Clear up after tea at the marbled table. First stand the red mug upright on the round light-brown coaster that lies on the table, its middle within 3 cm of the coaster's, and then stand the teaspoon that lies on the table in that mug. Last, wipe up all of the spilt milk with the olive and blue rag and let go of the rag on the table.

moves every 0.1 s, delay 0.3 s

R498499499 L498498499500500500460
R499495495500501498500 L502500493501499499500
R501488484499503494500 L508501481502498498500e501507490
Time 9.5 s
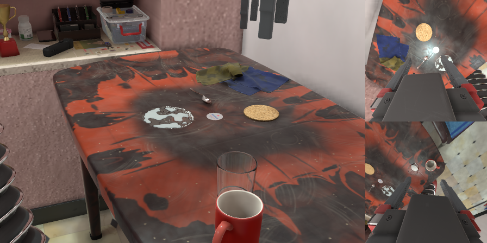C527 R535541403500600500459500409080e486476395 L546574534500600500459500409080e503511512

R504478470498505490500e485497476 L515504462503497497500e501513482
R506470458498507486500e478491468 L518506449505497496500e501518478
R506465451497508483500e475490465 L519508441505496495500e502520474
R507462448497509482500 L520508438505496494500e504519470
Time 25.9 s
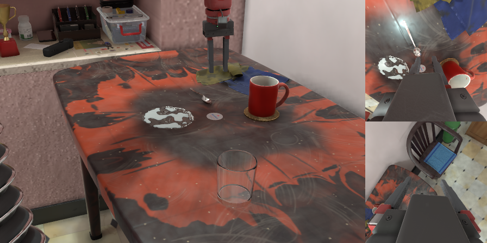C527 R542510361547587485441519421080e466475371 L528614553505600496598496520030e480541534

L478530519491488499500
L488532508
L495528502499498500500
L497519499
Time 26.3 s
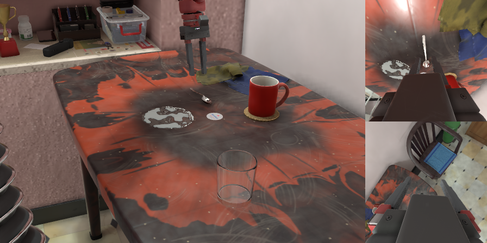C527 R542510361548587485441519421080e466475371 L515623565511597479590499543030e473543545

L499509500
hold
hold
hold
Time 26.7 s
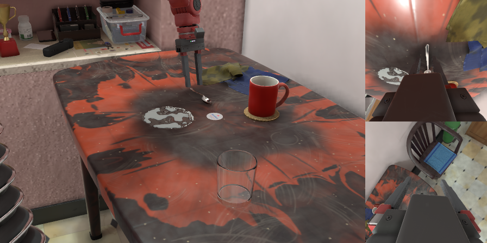C527 R542510361547587485441519421080e466475371 L513632566511597477589501546030e476546546

hold
hold
L499498499
hold
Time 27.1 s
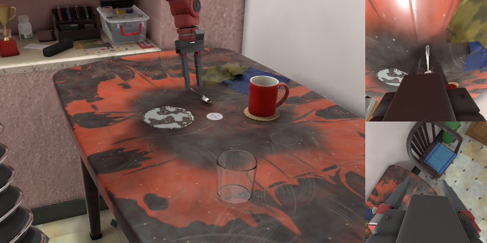C527 R542510361547587485441519421080e466475371 L513632566511597477589500546030e476546546

hold
hold
L501503502500502500500
L503508505499505499500
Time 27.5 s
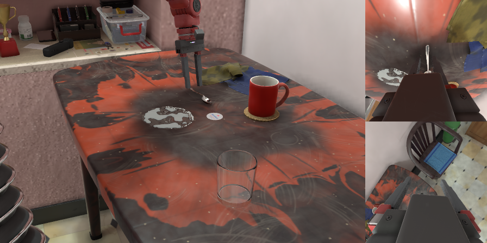C527 R542510361547587485441519421080e466475371 L513632566511597477589500546030e476546546

L503511506499505499500
L501512504
hold
L498504500
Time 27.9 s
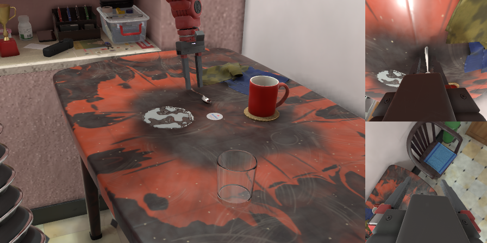C527 R542510361548587485441519421080e466475371 L513634567511596476590500544030e478546547

L499499500501500500500
L499499500501500500470
hold
hold
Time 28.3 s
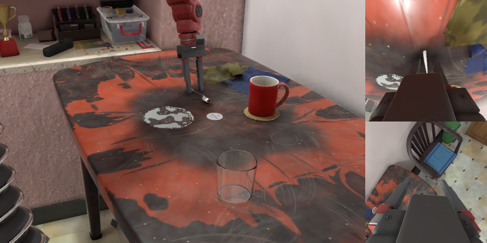C527 R542510361547587485441519421080e466475371 L514637568511596476591500542030e481545550

hold
hold
hold
hold
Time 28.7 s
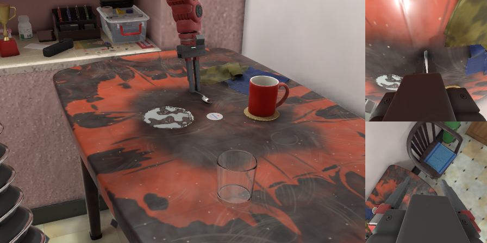C527 R542510361547587485441519421080e466475371 L514637568511597476591500542008e481545549

hold
L500485499
L501469497502502502500
L508453493508507507500e504486477
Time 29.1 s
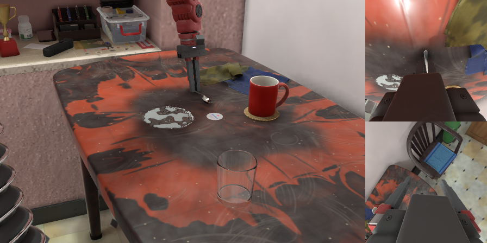C527 R542510361547587485441519421080e466475371 L514637568511597476591500542007e481545549

L515446487515512512500
R498499499 L523447483522516516500
L528451482526518517500
L530455481529518516500e543486441
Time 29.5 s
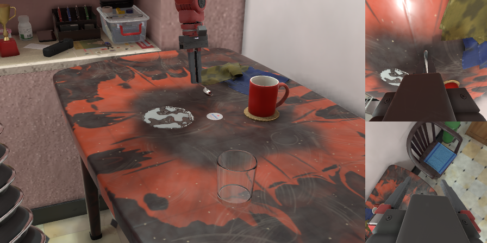C527 R542510361547587485441519421080e466475371 L514630568508597479592501540007e480543546

L532455482532518513500e541486432
L534453482534518509500
L535451482536518506500
L536451482536518502500
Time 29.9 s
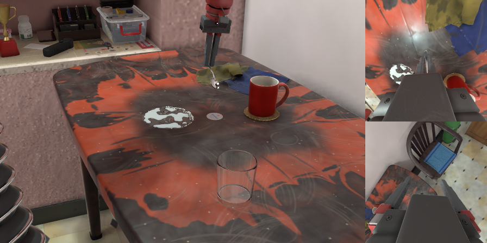C527 R542510361547587485441519421080e466475371 L525611561487599512597510520007e489539531

L536452482535518498500
R498499500 L538452482534519494500
L539454481533519491500
L541458478530518489500
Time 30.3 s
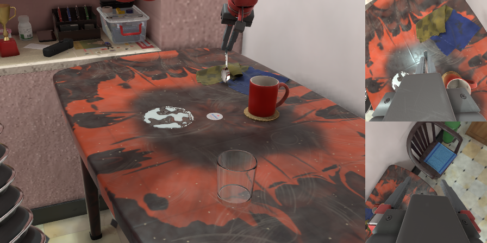C527 R542510361548587485441519421080e466475371 L537596555488584552599512504007e496538510

L541466476525516488500
L541481474516511491500
L535500474509506495500
L524521477
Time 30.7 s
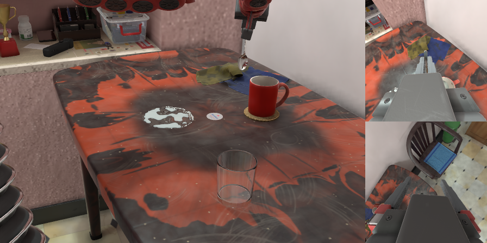C527 R542510361547587485441519421080e466475371 L548583550506563577599505488007e494543497

L512536481501502500500
L503543487
L498546490
L496546492
